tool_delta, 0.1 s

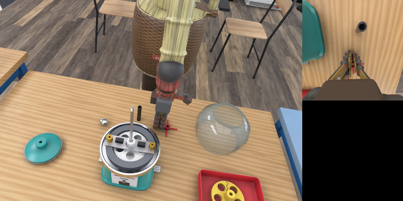R 96 683 516, 0 100 0, 13 0 99, 5. Base. Camera 1422, 7 73 68, 100 -9 0

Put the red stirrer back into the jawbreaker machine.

R500500491500500499496 B500500500
